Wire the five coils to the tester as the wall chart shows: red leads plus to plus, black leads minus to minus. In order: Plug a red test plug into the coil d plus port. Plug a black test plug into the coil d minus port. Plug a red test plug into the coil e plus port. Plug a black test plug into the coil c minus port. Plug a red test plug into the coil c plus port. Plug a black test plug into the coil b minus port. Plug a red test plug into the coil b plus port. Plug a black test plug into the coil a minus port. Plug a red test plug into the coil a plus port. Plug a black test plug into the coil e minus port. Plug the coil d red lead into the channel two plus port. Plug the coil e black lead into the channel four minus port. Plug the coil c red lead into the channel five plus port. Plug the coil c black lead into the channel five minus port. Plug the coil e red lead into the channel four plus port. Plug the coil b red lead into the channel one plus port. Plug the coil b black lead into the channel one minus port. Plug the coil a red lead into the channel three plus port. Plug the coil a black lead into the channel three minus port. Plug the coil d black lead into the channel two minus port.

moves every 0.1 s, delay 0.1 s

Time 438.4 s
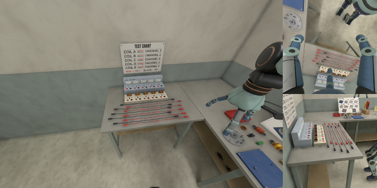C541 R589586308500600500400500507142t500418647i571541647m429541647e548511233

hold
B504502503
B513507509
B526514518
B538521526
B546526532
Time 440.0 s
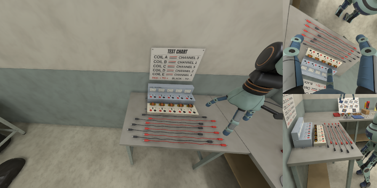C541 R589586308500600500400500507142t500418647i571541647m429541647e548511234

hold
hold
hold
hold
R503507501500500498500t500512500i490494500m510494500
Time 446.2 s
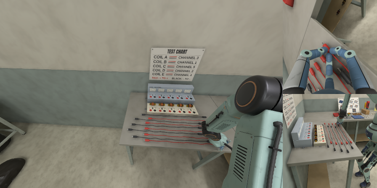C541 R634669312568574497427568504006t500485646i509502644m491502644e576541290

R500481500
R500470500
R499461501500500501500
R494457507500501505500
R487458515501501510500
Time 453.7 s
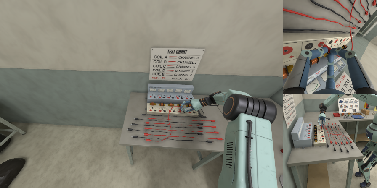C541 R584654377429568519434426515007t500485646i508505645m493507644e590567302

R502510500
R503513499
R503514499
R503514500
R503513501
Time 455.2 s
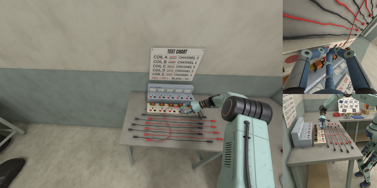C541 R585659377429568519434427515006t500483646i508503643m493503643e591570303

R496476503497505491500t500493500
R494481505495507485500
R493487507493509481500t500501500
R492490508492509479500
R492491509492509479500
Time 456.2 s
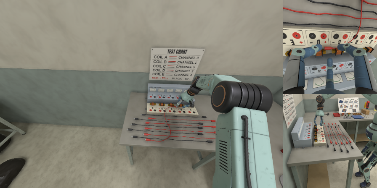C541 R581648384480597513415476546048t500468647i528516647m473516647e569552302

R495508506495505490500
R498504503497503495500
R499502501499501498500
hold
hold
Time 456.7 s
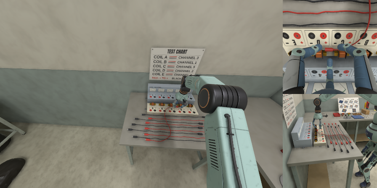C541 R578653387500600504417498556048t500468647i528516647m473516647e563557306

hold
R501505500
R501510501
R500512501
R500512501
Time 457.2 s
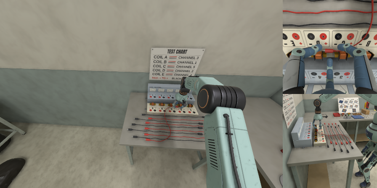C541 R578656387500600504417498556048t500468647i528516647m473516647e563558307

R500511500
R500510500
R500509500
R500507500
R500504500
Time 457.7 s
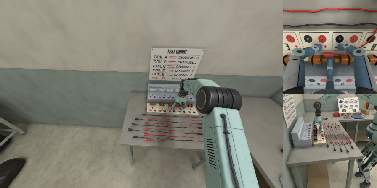C541 R578661387500600504417498556048t500468647i528516647m473516647e563561308

hold
hold
Rt500506500i494497500m505497500
Rt500512500i489494500m510494500
Rt500512500i489494500m510494500
Rt500512500i489493500m511494500
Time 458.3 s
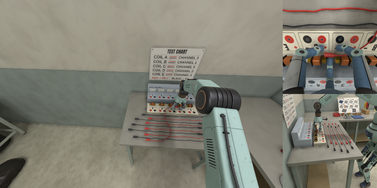C541 R578662387500600504417498556033t500476647i521512647m478512647e563562308

Rt500509500i492495500m509495500
Rt500508496i489494494m511494494
Rt500517490i479488484m522486484
Rt500525482i471484474m532480471
Rt500521486m531481474
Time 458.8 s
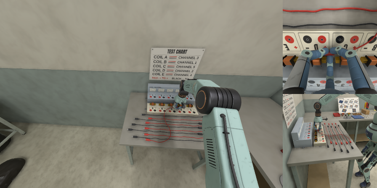C541 R578662387500600504417498556007t500490643i509500642m486509646e563562308

Rt500519488i474492481m531480475
Rt500517490i475494483m525479479
hold
Rt500518489i474494482m524477477
Rt500519488i473493481m525477476
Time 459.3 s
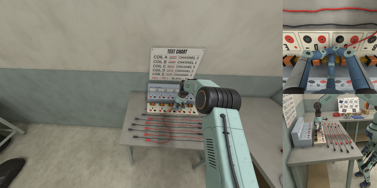C541 R578661387500600504417498556005t500492642i509496641m492511644e563562308

hold
hold
R503501495
R506501491
R507501489
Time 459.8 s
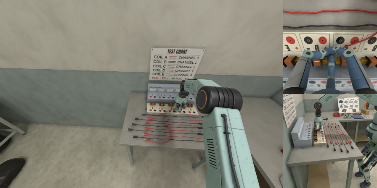C541 R579661386500600504417498556005t500492643i509496641m492511644e564561308

R507501490
R504501494i473493480
hold
hold
Rt500514491i480493486m520482483
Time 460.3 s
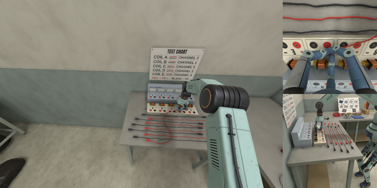C541 R581661383500600504417498556005t500492643i509496641m492511644e565558306

Rt500505497i492498496m507493495
Rt500499500i501500500m499501500
Rt500497500i503502500m497502500
Rt500496500i504502500m495502500
Rt500491502i508508503m490502502
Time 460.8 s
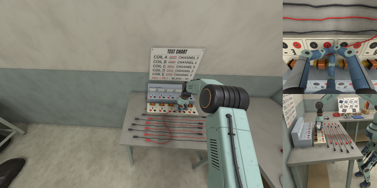C541 R581661383500600504417498556010t500488643i511498641m490513644e565558306

Rt500490502i510509504m488502502
Rt500492503i507511504m491500502
Rt500495502i504508503m496499501
hold
Ri501503501
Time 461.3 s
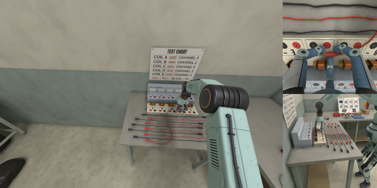C541 R581662383500600504417498556030t500478646i520509646m479513646e565558306

Rt500499500m500499500
hold
hold
R500493500t500502499i497498498m502499499
R500485500500499500500t500511496i485492493m514492494
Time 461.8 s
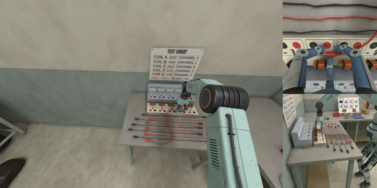C541 R581662383500600504417498556032t500476646i521512647m479512646e565558306

R499483500500496497500t500504499i494497498m505497498
R497485499499493494500t500512495i485491492m515491492
R495490499498489490500t500500501i501500501m500500501
R495493499499485488500t500508497i491495496m509495496
R494496499499483487500t500492504i511506506m491505506
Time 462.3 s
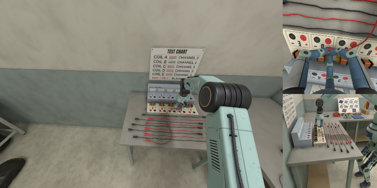C541 R580654382510599503411508545007t500486643i508504641m490505642e562554304

R494496498499483486500
R493495499499484486500
R493495498498484486500
R494497498498484486500
R494498498499484487500
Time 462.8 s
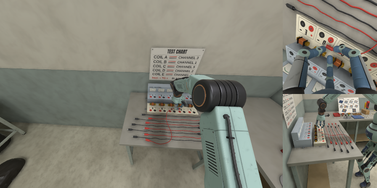C541 R578652382534594507407532515024t500479647i518510646m483510646e554550302

R493501497499484487500
R493504497499484486500
R493505497499483486500
R492505497499483487500
R493506497498484487500
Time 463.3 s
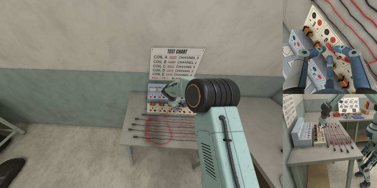C541 R575652381552583519418555486025t500479647i518510646m483510647e547548301

R494505497499485488500
R495504498499488490500
R496503498499492493500
R498502499500496496500
hold
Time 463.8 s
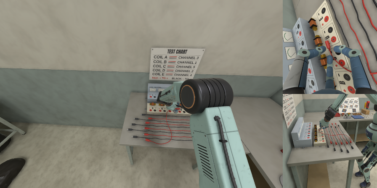C541 R572654380561574529434568468025t500479647i518510646m483510647e542548300

hold
hold
hold
R503502504500499500500t500503499i497499499m504498499
R507503508500498500500t500510496i488493494m513493494
R508504511500497500500t500504499i495497498m505497498
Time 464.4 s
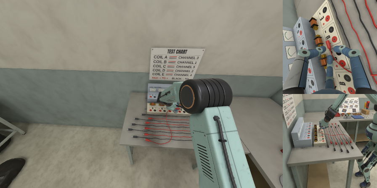C541 R573655381561573531435568467021t500481646i517509646m484509646e542548301

R507504511t500510496i487493494m512493493
R506506508500498500500t500499501i501501501m500500501
R505508505t500506498i493496497m507496497
R503508502t500494504i508505505m491505505
R502508501t500494503
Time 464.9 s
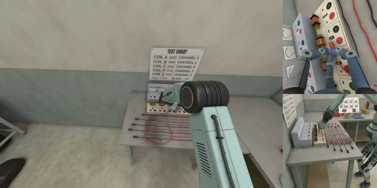C541 R577658386560573532436568465001t500489644i507504642m494503642e544551303

R502507500
R502507500i503502501
hold
hold
hold
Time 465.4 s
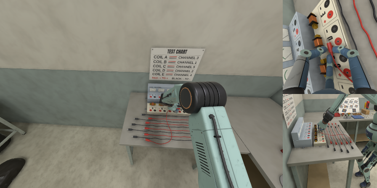C541 R577661386560573533436568465018t500482647i515508646m485507646e545553305

Rm500502501
Ri491495499m510496499
Ri484492491m516492491
hold
Ri491496494m509496493
Ri492499496m508501496
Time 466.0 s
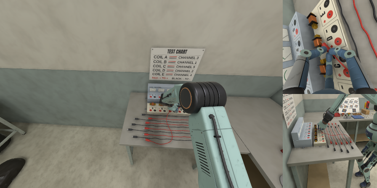C541 R577661386560573532436568465006t500482647i507501642m493501643e545554305

hold
hold
hold
hold
hold
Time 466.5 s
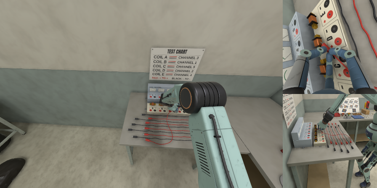C541 R577661386560573532436568465006t500482647i507502643m493502643e545554305

hold
R500499499
R500491498
R500482496
R500474494499501502500
R500470493498502505500
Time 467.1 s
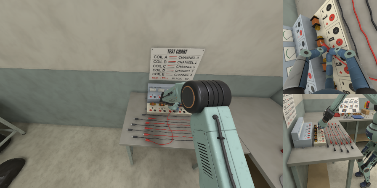C541 R577656384560573532435568465006t500482647i507502643m493502643e545551303

R503475494496506512500
R505483495493510520500
R506488497492512525500
R506491498492512526500
R506492498492512527500
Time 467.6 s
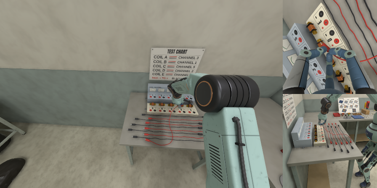C541 R578646381537591517413541472006t500482647i507502643m493502643e551543297

R505492498492512527500
R506493498492512527500
R506495498493512527500
R507497499495512528500
R507500499498512528500
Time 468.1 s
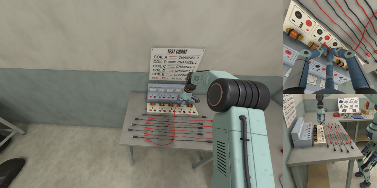C541 R580642379491600501401491491006t500482647i507502643m493503643e564548299

R508502499500512528500
R508504499501512528500
R508505500502512528500
R507506500502512528500
R506510499501511524500
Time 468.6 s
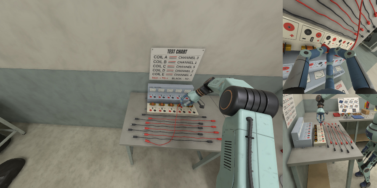C541 R582643379445583510418444510006t500482647i507502643m493503643e580557301

R504514499501509518500
R502517499501505511500
R501517499
R501511500
R500504500
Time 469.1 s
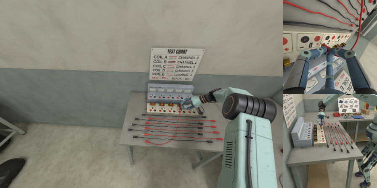C541 R583650379429568518434427516006t500482647i507502643m493503643e588566302

hold
hold
hold
hold
R500504499497500501500
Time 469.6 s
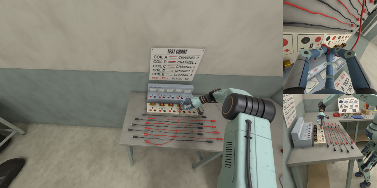C541 R583650379429568518434427516006t500482647i507502643m493503643e589566302

R500507499495500501500
R501508500496500501500
R500507500
R501505500
R501505499
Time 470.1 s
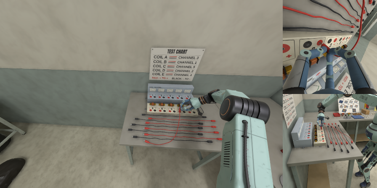C541 R583653379428568514435427520006t500482647i507502643m493503643e589570304

R503505499
R505504499
R504503499
R502503499
hold
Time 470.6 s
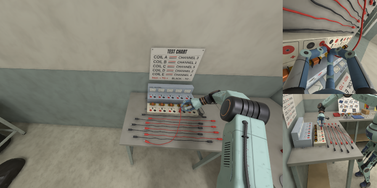C541 R585654378428568514435426520007t500482647i507504643m493505643e590571304

hold
hold
R500505500
R501508500
R501510500
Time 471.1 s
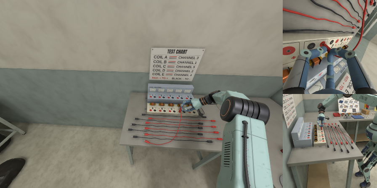C541 R585655378428568514435426520007t500482647i507505644m493506643e591572304

R501511500
R501513500m507494495
R500514500i491492494
R499513500i491492494m508493495
R499510501
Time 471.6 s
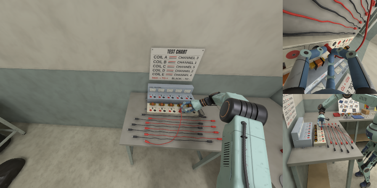C541 R586658378427567515436426520011t500482647i509508644m493509643e592574305

hold
hold
hold
R496505501t500503499i503498501m495497502
R495502501t500507497i498495499m499495500
R494499502
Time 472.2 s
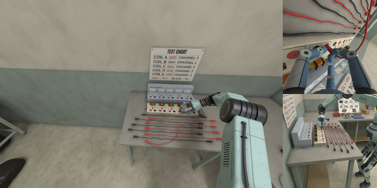C541 R586658378427567515436426520011t500484646i510508644m492508644e592575305

R496495502m502497499
R497496501t500501500i497499499
Rt500496502i504505503m495503503
R499498500t500496503i505506504m494504504
Rt500496503i506506504m494504504
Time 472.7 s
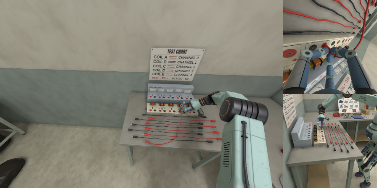C541 R585657378428568514435427520009t500487645i511505645m489506645e590573304

R500500500t500497502i502502501m498501501
Ri500499500
Rt500499500i499499499m501499499
Ri499499499
R502496500t500499499i501500499m499501500
R506489499t500500499
R510482498
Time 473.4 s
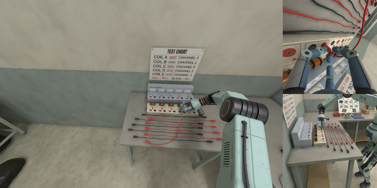C541 R585656378428568514435427520016t500483647i514508647m486508647e591572304

R513477498
R514471497
R514464497
R515464497498501494500
R518471496494503483500
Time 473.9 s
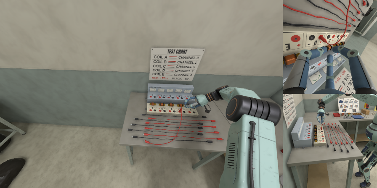C541 R591644377428568515435427520018t500483647i515508646m485509647e592567300

R519482496492504475500
R518493495491505471500
R517501495490505470500
R518503496489505469500
R518504497489505469500
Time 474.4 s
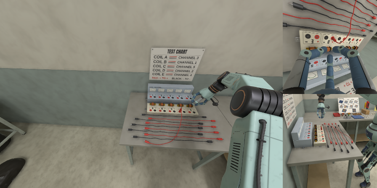C541 R602634374464593507413464535018t500483647i515508647m485509647e584553297

R518506496489505469500
R519509496489505469500
R520513496487505469500
R521516496486505470500
R522519496486505470500
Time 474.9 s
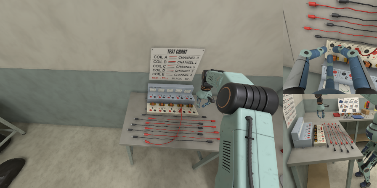C541 R615638371518597486413523545018t500483647i515508647m485509647e574554301

R521525496486505472500
R519531496488504476500
R515534497491503483500
R509534498495501491500
R505531499
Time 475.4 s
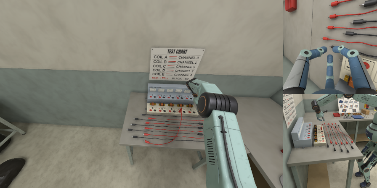C541 R626650368554575463437566541018t500483647i515508647m485509647e571574312

R503524500500500499500
R502516499
hold
R500501500
hold
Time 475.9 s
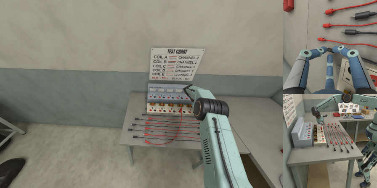C541 R628661368557573462439568540018t500483647i515508647m485509647e571582314

hold
hold
R501506500500498500500
R503512500500497500500
R504514500500497500500
R504513500
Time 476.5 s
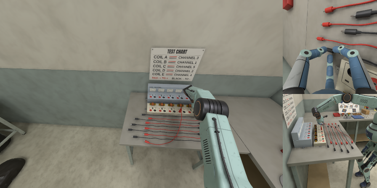C541 R629663368558573463438568539018t500483647i515508647m485509647e571583315

R503512500
R502510500
hold
Ri500501500m499501500
R501502500
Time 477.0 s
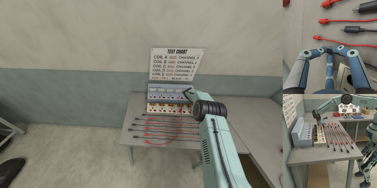C541 R630668368558573464438568538017t500483647i515507646m486507646e572586315

hold
Ri500502501m498502501
Ri490496498m511494497
Ri484492491m516491490
Ri486494492m515492491
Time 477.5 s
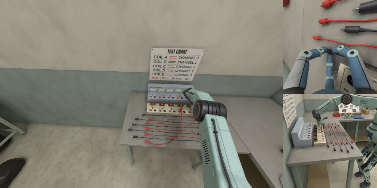C541 R630669368558573464438568538015t500483647i514507646m487507646e572586315

Ri491498495m508497495
Ri492502497
hold
Ri492502497m507499496
hold
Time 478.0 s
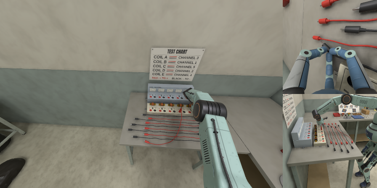C541 R630669368558573464438568538005t500483646i508503643m493502642e572586315

hold
hold
R500491500
R500481500
R499469500
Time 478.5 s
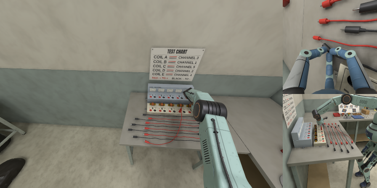C541 R630668368558573464438568538006t500483646i507503643m493502643e572585315

R498460500501499501500
R494455499503498507500
R488456497506498513500
R481464495510497520500
R476476493512495526500
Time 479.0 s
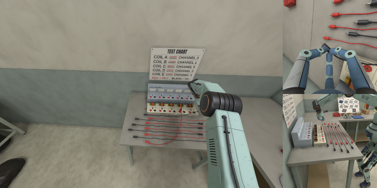C541 R627647368552580470430560540006t500483646i507503643m493502643e571566309

R475482493513494529500
R475484494513495530500
R475486495513495529500
R475488498513495530500
R477492503512495530500
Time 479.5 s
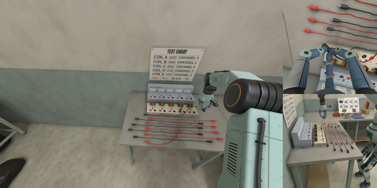C541 R612637365508600495409509540006t500483646i507504643m493502643e575545294

R479496510511494530500
R480501516511494531500
R482506520510495531500
R483512521509495529500
R485517519508495525500
